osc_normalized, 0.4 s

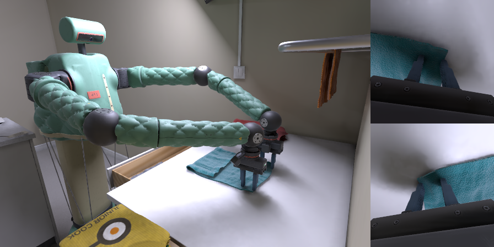R 984 -37 815, 0 0 -100, -99 17 0, 35. L 1021 163 815, 0 0 -100, 98 -17 0, 34. Base. Camera 1134 -758 1285, -48 83 -29, 87 49 -4

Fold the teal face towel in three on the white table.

[-0.031, 0.004, 0.001, 0.000, 0.000, 0.000, 0.55, -0.028, 0.008, 0.000, -0.004, -0.002, 0.002, 0.56, 0.000, 0.000, 0.000]
